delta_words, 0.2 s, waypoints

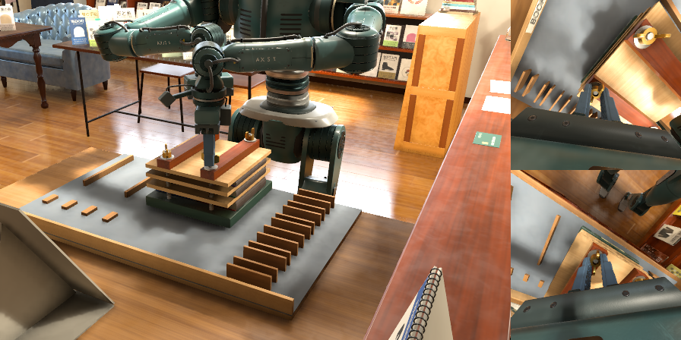R -105 439 1230, 1 100 0, 95 -1 32, 18. L -89 439 1019, 0 100 0, 0 0 100, 18. Base. Camera 603, 1 42 91, 100 -2 0

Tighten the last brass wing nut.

R left 1 away 1 cw 24 close 17 L cw 30 close 18
